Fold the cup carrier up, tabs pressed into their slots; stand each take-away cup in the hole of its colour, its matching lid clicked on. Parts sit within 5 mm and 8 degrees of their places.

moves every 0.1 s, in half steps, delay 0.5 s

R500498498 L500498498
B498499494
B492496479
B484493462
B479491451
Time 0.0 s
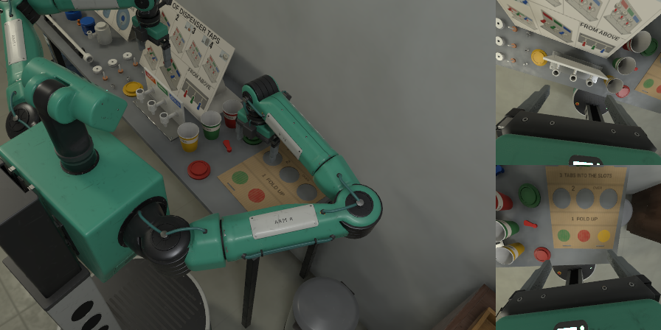C552 R514744454500600499574499433110e563702377 L434730533500600499575500434110e342687534

B479491450
B483493458
B491496475
hold
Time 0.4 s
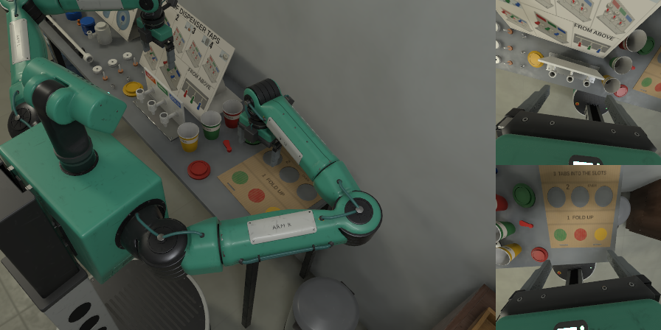C552 R516745448500600498572499430110e562702371 L439731531500600498572499431110e345687535

hold
hold
hold
hold
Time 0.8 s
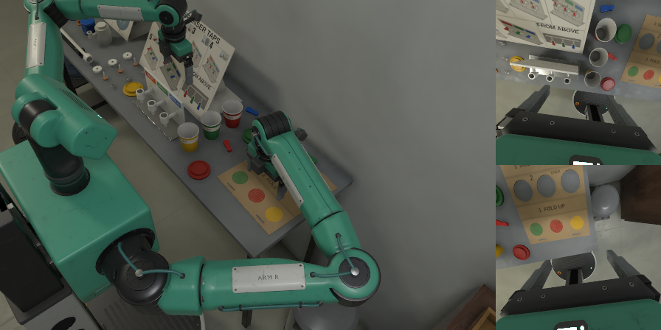C552 R520744422500600500561500421110e555702340 L455729514499600500562500422110e363687533

hold
hold
hold
hold
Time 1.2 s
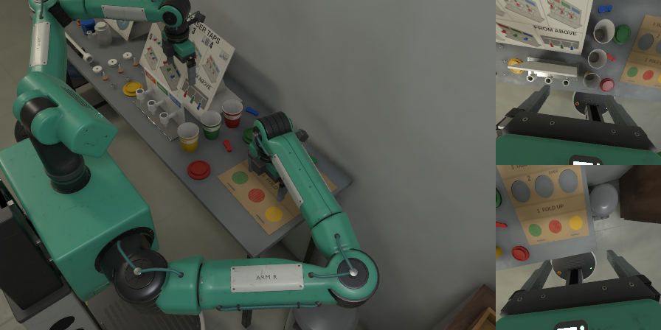C552 R520744423500600499561499421110e554702338 L456730516499600499562499421110e365687533

hold
R500504496500506504497 L513506489500508500495
R502510496501514510492 L531514481500518500487
R503514494503522514500 L548522474500526500500
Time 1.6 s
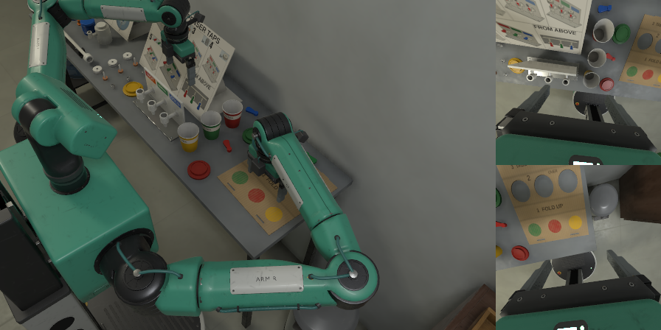C552 R520744423500600499561499421110e554702338 L456730515500600499562500421110e365687533

R503518492504526518494 L558528469502532500492
R501520492502528520500 L561530467502536500500
R501520494502530520495 L563530464500538500491e574496498
R501520494504530520500 L563532464500538498500
R503520494504530520494 L561532467500536498492
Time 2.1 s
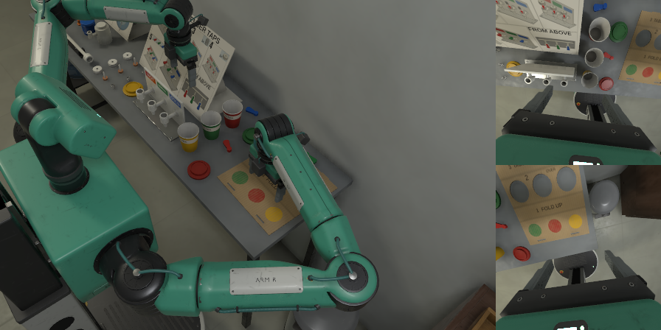C552 R520746423496600499557502418102e554703337 L459732513499600499556499417097e369686534

R503518494504528522500 L561530467500536500500
R504518496502530520495 L563530466500538500492
R502520496502530520500 L561532465500538498500
R502520496504530520494 L561532467500536498491e573512484
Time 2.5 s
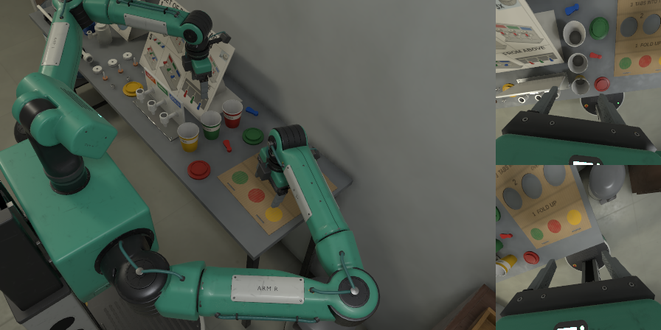C552 R521750422483598503538510408091e555708331 L472739507499600499533500406080e383686534

R504518496504528520500 L561532467502536498500e573508480
R504518496504528520495 L561530467502536500492
R504520498504530520500 L561532467500536500500
R504520498502530520495e491514471 L561532467500536498492
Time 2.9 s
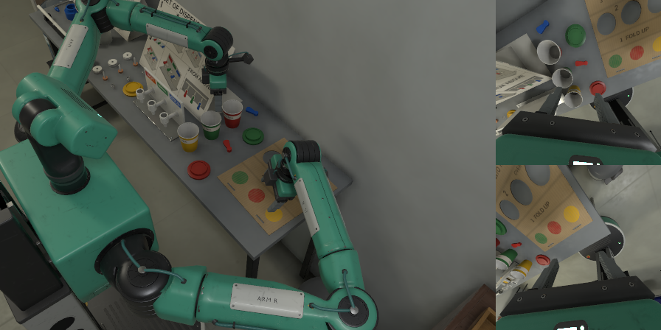C552 R522755421469595511514516402080e554714323 L486746499499600499505499400064e399688532

R504520498502530520500e491510467 L561532467500536498500
R504520498504530520495 L563534466500536498493
R506520497504528520500 L569540464500538500500e573528462
R506522497502528520495 L573546462500536500500e576530455
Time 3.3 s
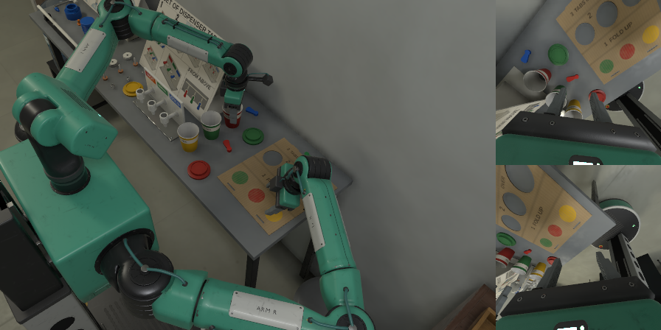C552 R523759420459589521489519402069e552719316 L500753492499600500477500403047e415691528

R508524497502530520500 L573552462502532498500e574536451
R506526497504530520497 L575558461502530498500e574546445
R508528497504530520500 L573558462500526498500e573544439
R508532497504530520500 L567558464500522498497
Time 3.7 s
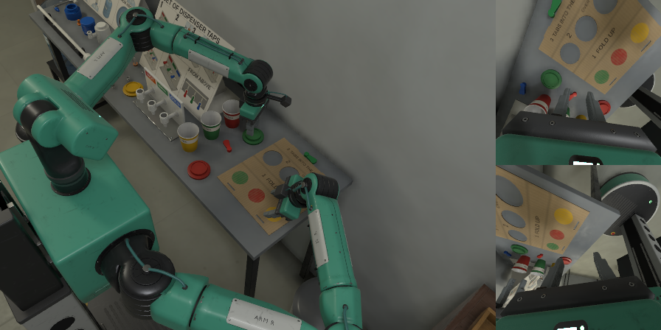C552 R524764419452581533465517408059e550722308 L514761485499600500452499412032e429697522

R510542495502528520500 L552546473500516498497
R510548495502526518500 L536532481500512498500
R510542495503522514500 L517514490
R506530497503514510500 L504502498
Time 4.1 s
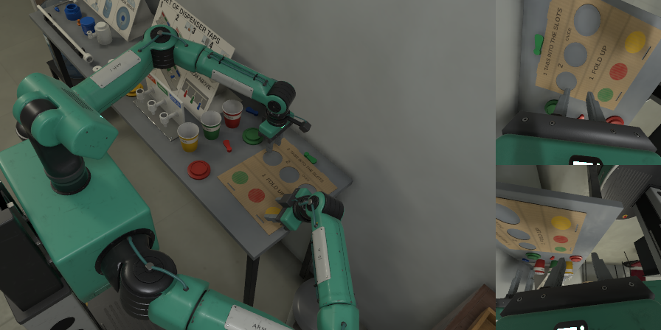C552 R526770419449573546443511419051e547725301 L531773476499600500431500428032e446704511

R502516498500508504500
R498504500
L496498500
hold
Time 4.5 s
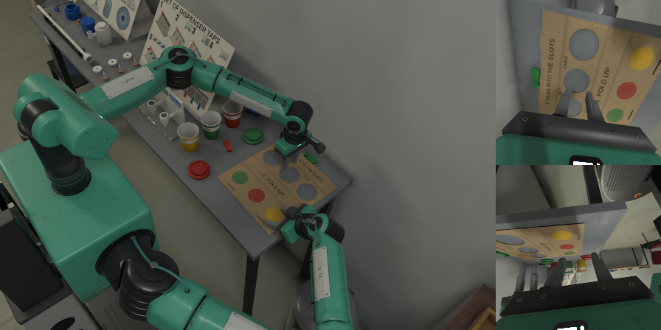C552 R529779418450564558426503433051e544729295 L543783469500600500422499438029e456712500

hold
hold
hold
hold
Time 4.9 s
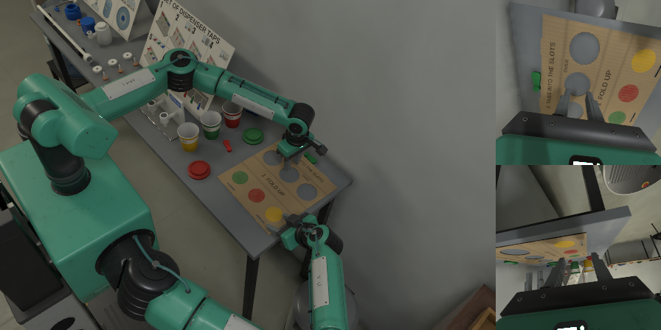C552 R530784417452562562421500439051e542731293 L544784469500600500421500438029e457712500

R496496500 L496496500
hold
R496496500
L496498500
hold
L496502502
L496520504500502500500
L497540508
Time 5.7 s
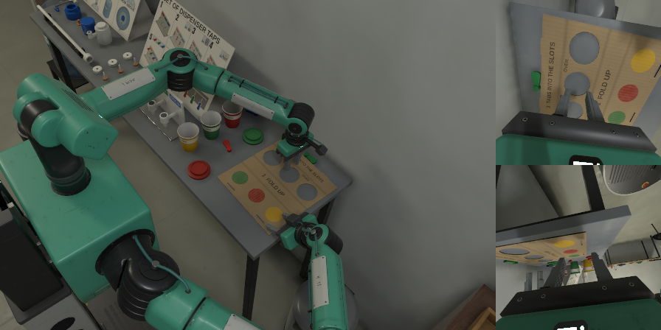C552 R530783417452562562421500439051e542730293 L544784469500600500421500438029e457712500

L497552508
L498554504e509530489
L498542500e507520489
L496526498
L487512493
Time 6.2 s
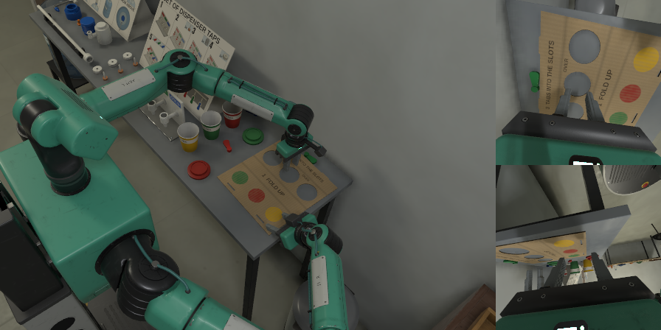C552 R530783417452562562421500439051e542730293 L543787470500600500421500439029e457713500

L479502488
L472502482
L472502480
L472502478500500500503
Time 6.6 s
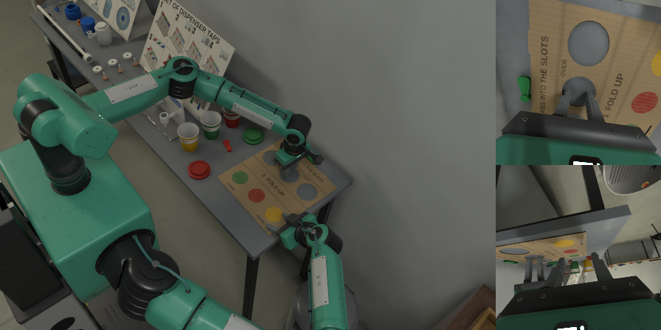C552 R530783417452562562421500439051e542730293 L544797470500600500421500439029e457719499

L474498480
L485484489
L500468502500500500516
L519456516
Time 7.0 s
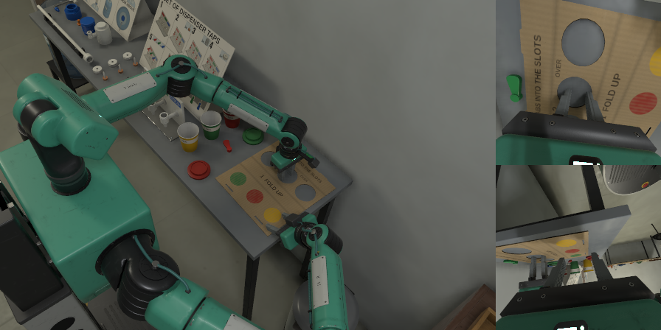C552 R530783417452562562421500439051e542730293 L540798468500600500421500439028e456719501

L535452529500500500521e518480480
L543456536e524486474
L545464538500500500511e525494468
L537474531
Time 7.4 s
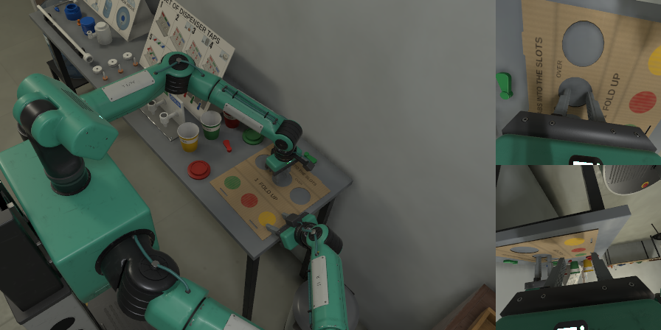C552 R530783417452562562421500439051e542730293 L536796465500600500421500439041e454718503

L526482524
L511490513
hold
hold
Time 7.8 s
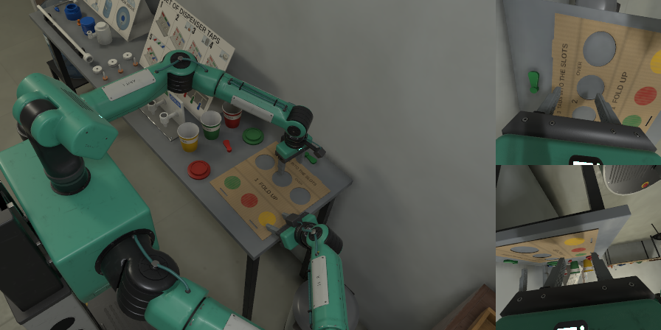C552 R530783417452562562421500439051e542730293 L545787471500600500421500439077e457714500

hold
hold
R493514511 L496520502500498500500
R490532521500498500500 L494544505500496500500
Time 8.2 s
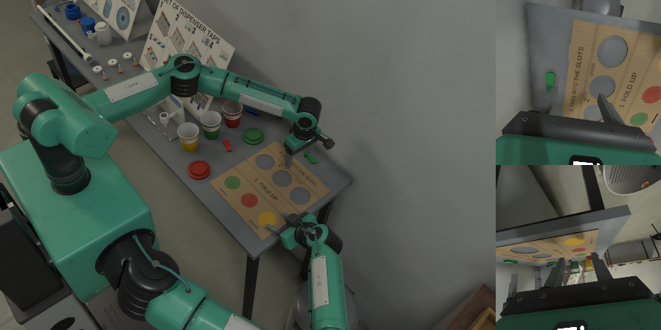C552 R530783417452562562421500439051e542730293 L550784476500600500421500439078e460714496

R488542525 L494556503
R490540521500498502500 L496552502
R493532513 L496540500
R496526502 L496524500e503512492
R496520500 L496512500
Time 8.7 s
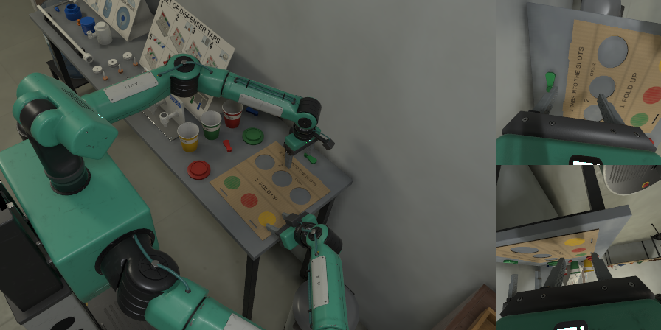C552 R529784418452562562421500439051e543731294 L550786476500600500421500438078e460715496

R498518500
L498504500
R498518498498500498500
R498518498
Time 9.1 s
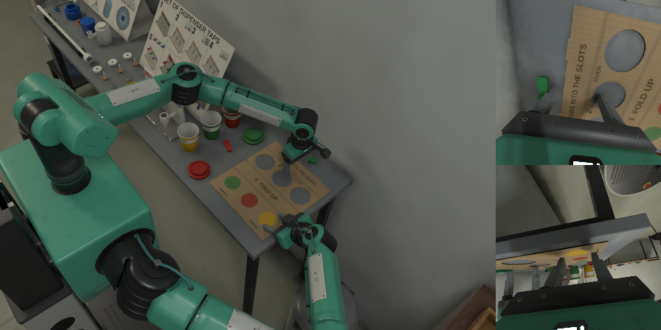C552 R528793422450561561422499437051e544736299 L550797476500600500422500437078e460721495

hold
L498504500502500500478
hold
hold
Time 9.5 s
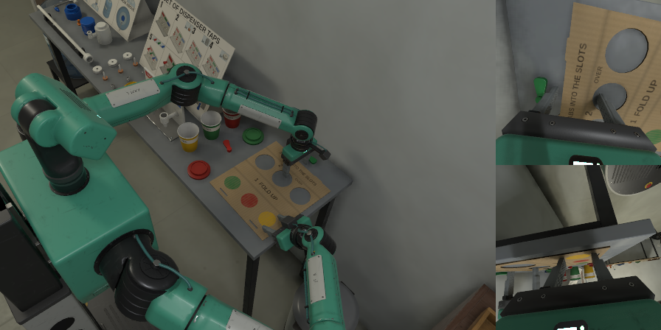C552 R528795422450560562422500437051e544737300 L549798476500600500422500437078e460721494

hold
L500500502502500496500
L500478502511500487495
L498454500522500474500
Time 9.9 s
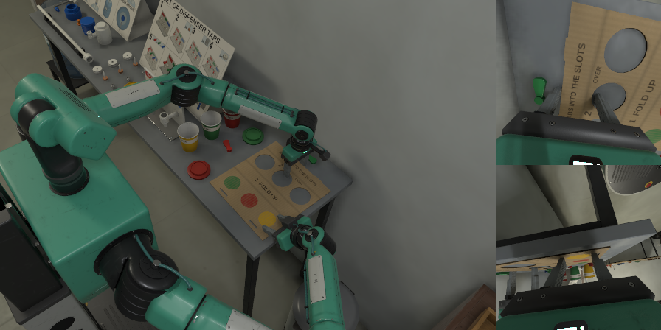C552 R528795422450560562422500437051e544737300 L549798476499600500422500438061e461721494

L494440499525500470500
L488440495523502470500
L485444493524502472500e478440522
L483446489524502472500e481438514
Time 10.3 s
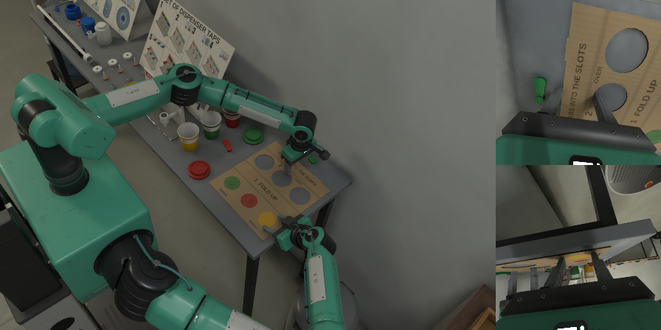C552 R528795423450560562422500437051e544737300 L549798476501600501422502437060e460721494

L481446488524504472500e485448509
L483454487520504478500
L494488499504502500500
L509526511486502521500
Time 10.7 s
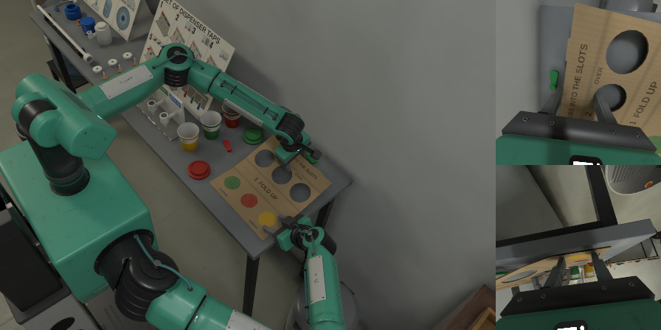C552 R528795423450560562422500437051e544737299 L548787475524595520427531439060e454710502

L516546517477502530500
L513548515477502530500
L511548511478502528500
L509546509478502528500
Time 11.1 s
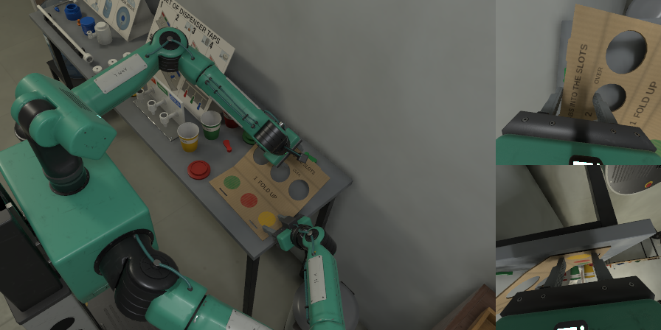C552 R528795422450560562422500437051e544737300 L545777472541585534435553446060e451699505

L503530506485500517500
L500512504
hold
L498500502
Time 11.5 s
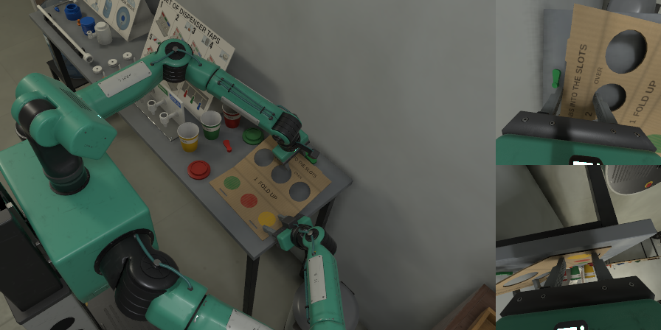C552 R528795423450560562422500437051e544737300 L548787475522596518426528439060e454707503

L498500502500502500510
L498500502500502500508
hold
hold
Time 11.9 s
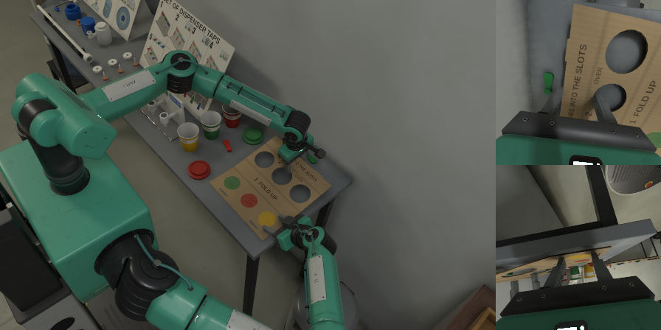C552 R528795423450560562422500437051e544737300 L549792476512599510423516438060e457714500

L498500498498500502500
L498508498493500509500
L498516500487500515500
L494518499487498517500e516520477
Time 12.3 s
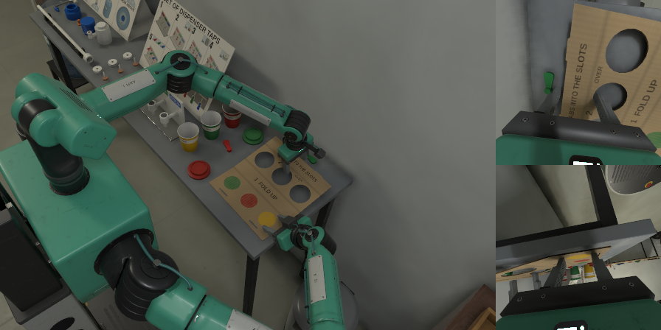C552 R528795423450560562422500437051e544737300 L549792476513599510423516438068e457714500

L492510495489500513500
L492494495495500506500
L492476495498500502500
L489458493
L487446489
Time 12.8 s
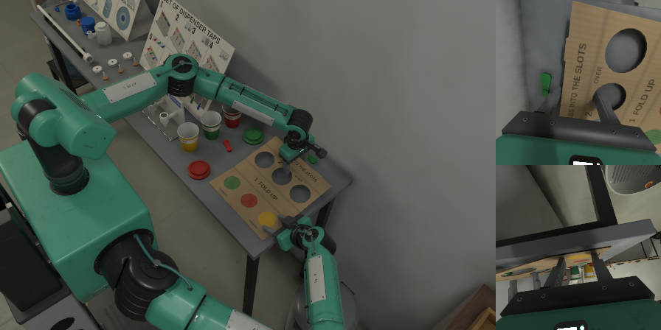C552 R528795423450560562422500437051e544737300 L549794476506600505422508438068e458717498

L481436484e493460511
L476432480
L470430475
L463432471
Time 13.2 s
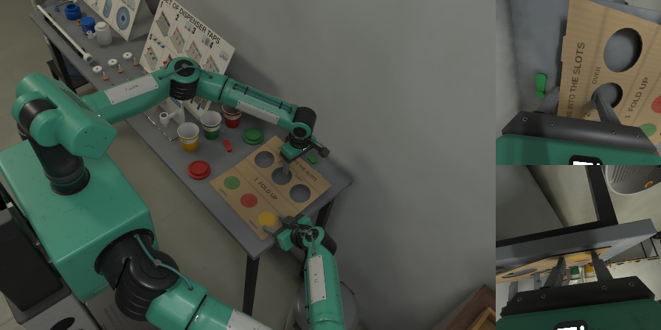C552 R528795423450560562422500437051e544737300 L548793475500600500422500437068e459717497

L459434465
L455442464500500500490e481460514
L455452462e481462512
L455464464498500502473e483474512
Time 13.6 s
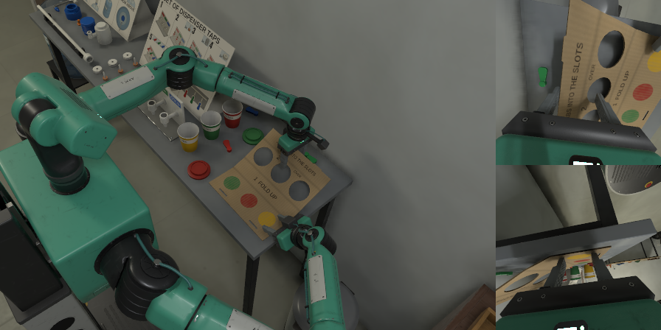C552 R528795423450560562422500437051e544737300 L544780472500600501422500437068e456709500

L455480466
L457492468498502502484
L459498469
L463500471500500500488
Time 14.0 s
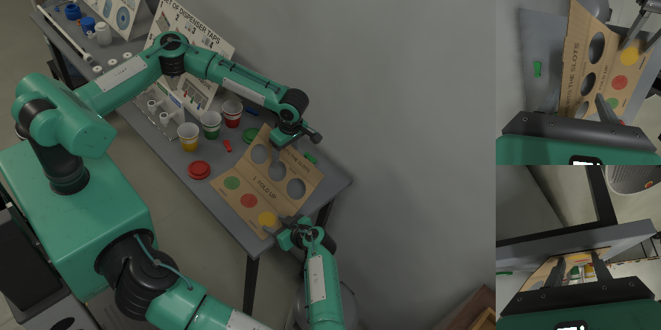C552 R528795423450560562422500437051e544737299 L536766465501600501423501437068e452700504

L468502475
L474500480e494490503
L485500489505500494500e496488500
L494500497511500487500e494484501
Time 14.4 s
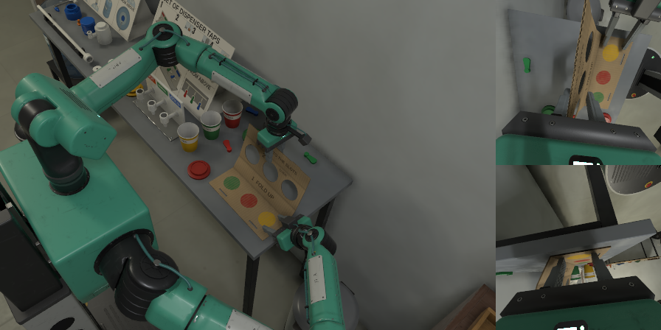C552 R528795423450560562422500437051e544737300 L526760458500600500422500437026e448695507

hold
L498498500502500496500
hold
L500498500500500500486
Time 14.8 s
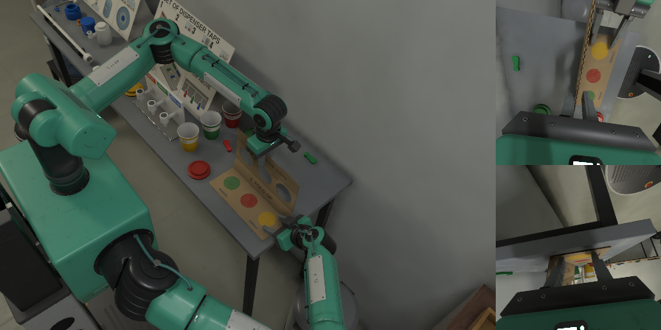C552 R528795423450560562422500437051e544737300 L520760452500600500422501437014e446693508

hold
L498498500
hold
hold
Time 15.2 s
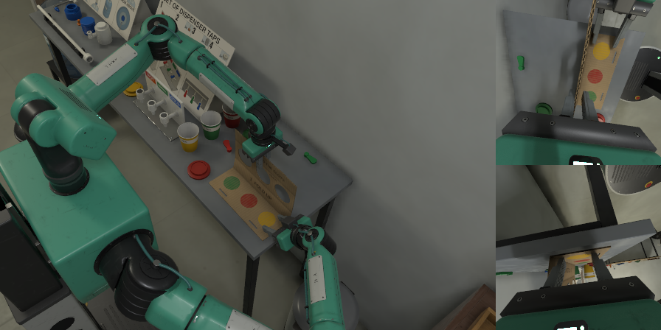C552 R528795423450560562422500437051e544737300 L519760452507600505423509437014e445691508

hold
hold
hold
hold
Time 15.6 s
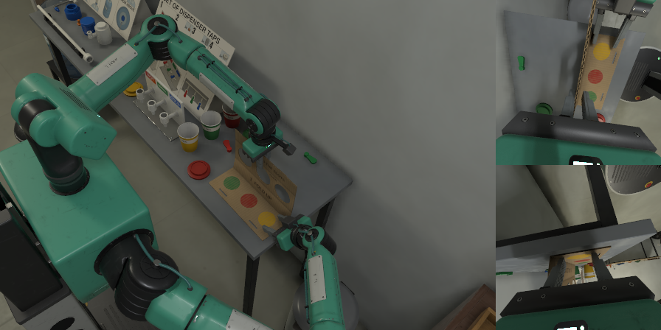C552 R528795423450560562422500437051e544737300 L519760452507600505423508437014e445691508

hold
hold
hold
L500502502
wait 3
L496502498505500494505
L492502495511500487500
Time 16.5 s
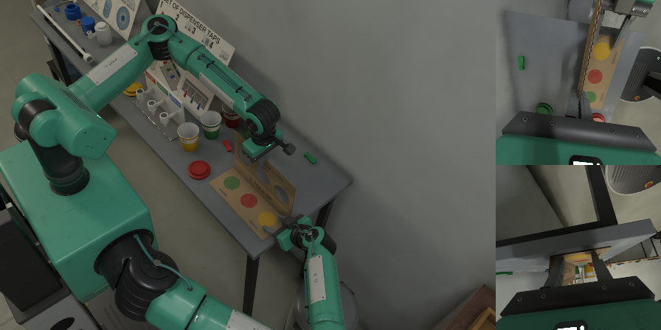C552 R528795423450560562422500437051e544737300 L519760452506600505423508437002e445691508

L487502491516500481500
L485502491522500476500
L487504491524500474500
L487504493524500474500
L487504493526500472500
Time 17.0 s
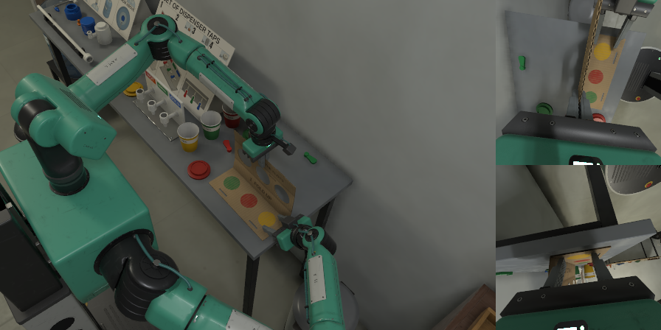C552 R528795423450560562422500437051e544737300 L519760452508599507423511437002e445691508

L487506493526500472500
L489506493526500472500e520478470
L492508497526500472500e523482466
L494508497526500472500e527490464
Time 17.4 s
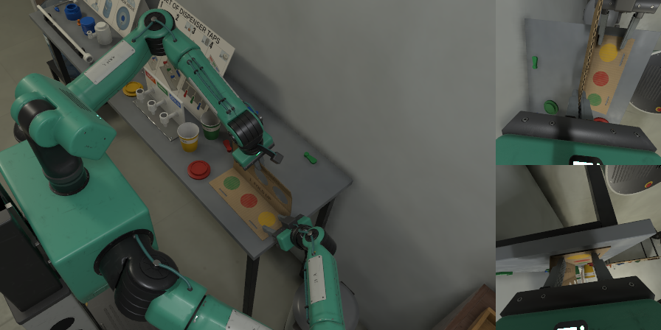C552 R528795422450560562422500437051e544737300 L517760450525595520427532440002e444686507

L494510499524500474500e529496463
L496514498524500474500
L496516498524498474500
L496520500524498474500
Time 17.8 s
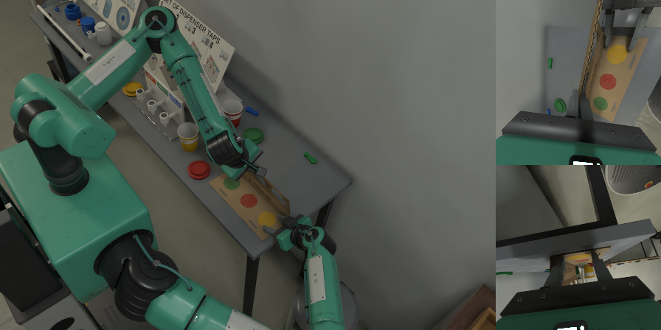C552 R528795422450560562422500437051e544737300 L514761447543583535436556447002e447681503

L500524502524498476500
L507534507522498476500
L513542513520500478500
L515544515515500485500
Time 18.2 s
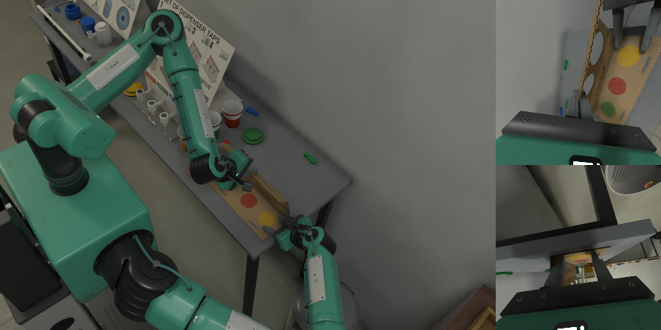C552 R528795422450560562422500437051e544737300 L513762446559565548450576459002e452679495

L515538515509500491500e520530480
L520516520506498495500e507508491
L530492527e493486509
L546480540e485480515
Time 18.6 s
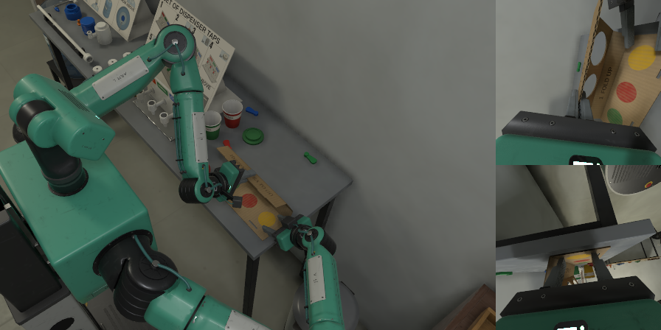C552 R528795422450560562422500437051e544737300 L512765446570542558468591473002e461683485

L556482549e484484521
L561496553504498496500e491500517
L557508551e496524520
L544514540504498496500e496544528
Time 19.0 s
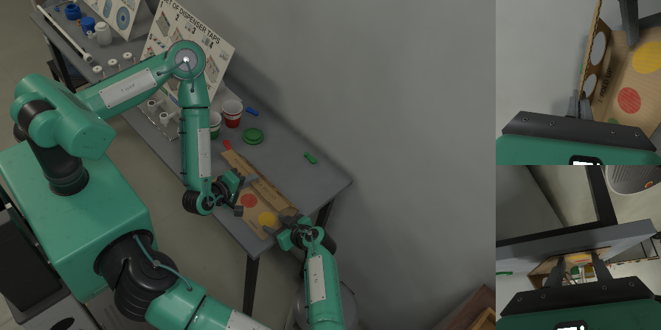C552 R528795423450560562422500437051e544737300 L516772449573531560476595480002e465689481

L531514529504498496500e500540520
L516510519504498496500
L505502510
hold
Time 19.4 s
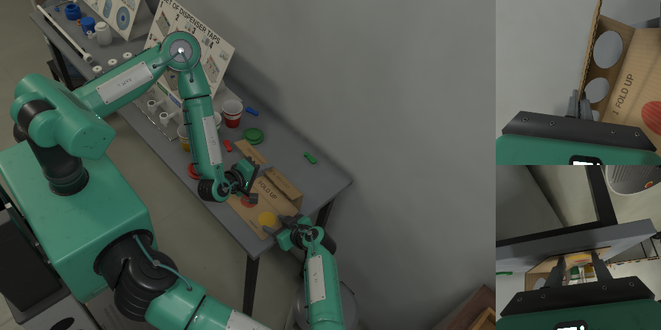C552 R528795423450560562422500437051e544737300 L527769458574531560476595481002e461686485

hold
L492490497496498504490
L483482487489500513510
L476478482484500519506
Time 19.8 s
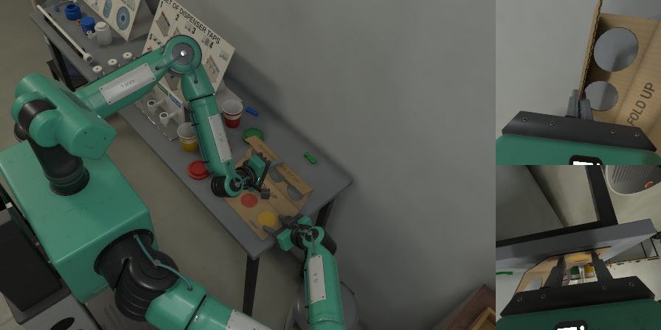C552 R528795423450560562422500437051e544737300 L534772464574529560478596482002e461692490

L476480482480500526506
L481486484476500528500e472470523
L485486487476500528517e472472523
L483484485477500530500e472476523
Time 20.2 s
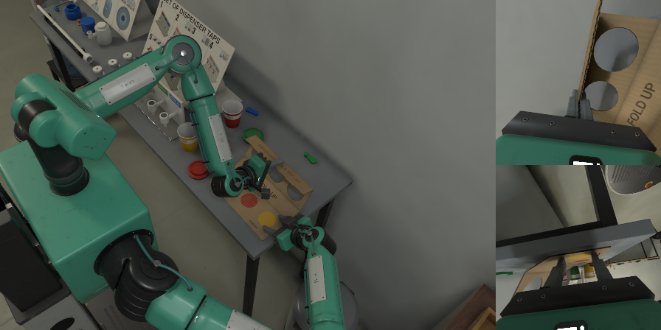C552 R528795422450560562422500437051e544737300 L534772463574530560476595481002e460691490

L479476484476500528509e472476521
L468456477482500520500
L464438473489500513503
L485444489485500517500
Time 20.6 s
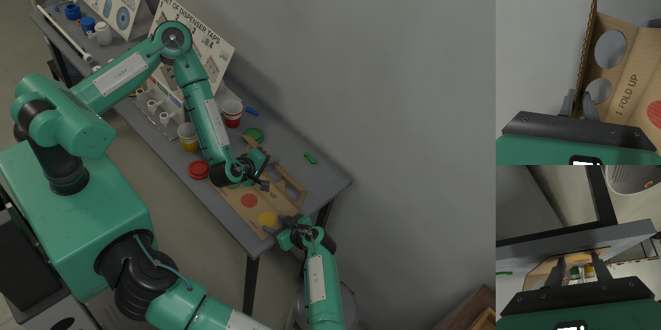C552 R528795423450560562422500437051e544737300 L529768460566552554460586468018e455685495

L513462513480500526503
L533482529477500530500
L539498535475500530500
L543510538474500528500
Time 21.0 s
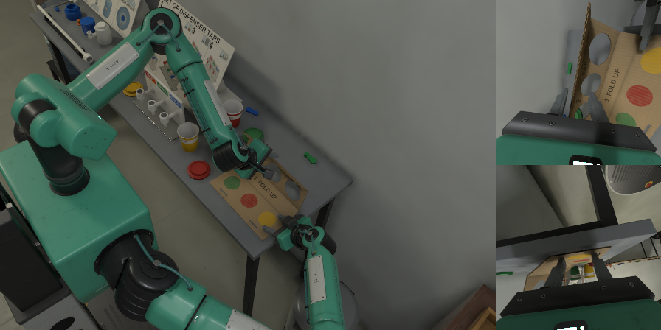C552 R528795423450560562422500437051e544737300 L524762456554571544444570455041e448678499

L543518536476500528503
L526530524476500528500e524544498
L503536506478500528500
L472526480478500526500
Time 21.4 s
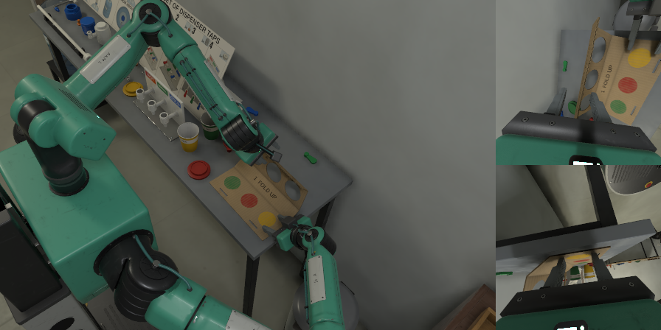C552 R528795423450560562422500437051e544737300 L526753457541585534434553447047e444676503

L446512456480500524500
L435516449482500522500e497516508
L435528449482500522500
L440540453482500524500
